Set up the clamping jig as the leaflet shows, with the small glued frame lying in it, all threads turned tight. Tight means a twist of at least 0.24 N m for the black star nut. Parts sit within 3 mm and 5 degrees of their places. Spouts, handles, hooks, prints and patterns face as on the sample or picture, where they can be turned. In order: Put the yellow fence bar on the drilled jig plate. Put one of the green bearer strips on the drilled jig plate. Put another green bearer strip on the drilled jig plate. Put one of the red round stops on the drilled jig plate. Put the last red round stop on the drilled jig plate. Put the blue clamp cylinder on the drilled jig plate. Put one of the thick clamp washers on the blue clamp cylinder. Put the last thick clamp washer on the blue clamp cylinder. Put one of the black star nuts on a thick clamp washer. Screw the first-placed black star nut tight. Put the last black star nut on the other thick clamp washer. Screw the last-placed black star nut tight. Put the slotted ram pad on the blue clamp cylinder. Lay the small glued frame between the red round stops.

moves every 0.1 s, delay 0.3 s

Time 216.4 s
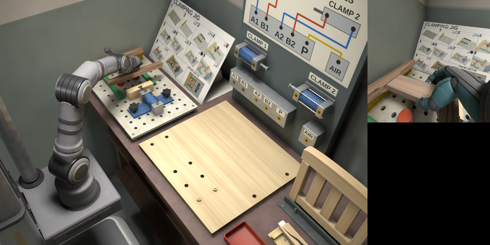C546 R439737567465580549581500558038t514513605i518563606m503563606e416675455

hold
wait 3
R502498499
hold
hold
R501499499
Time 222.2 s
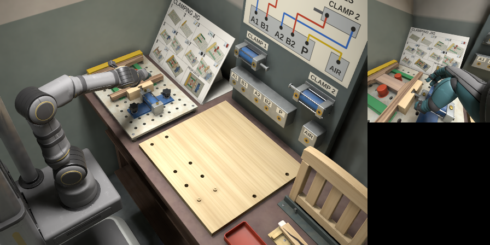C546 R451725530467581549581498559051t513507605i518571606m503571605e395670434

hold
hold
hold
hold
hold
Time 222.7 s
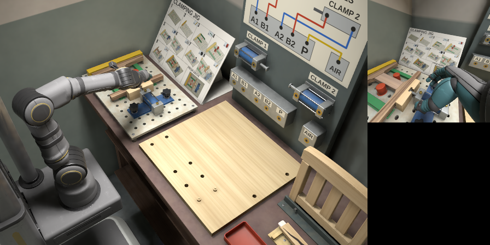C546 R452724527466581548581498559051t513507605i518571606m503571605e394670433

hold
hold
hold
hold
hold
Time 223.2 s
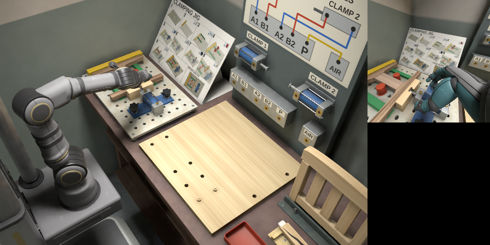C546 R452724527466581548581498559051t513507605i518571606m503571605e394670433

done
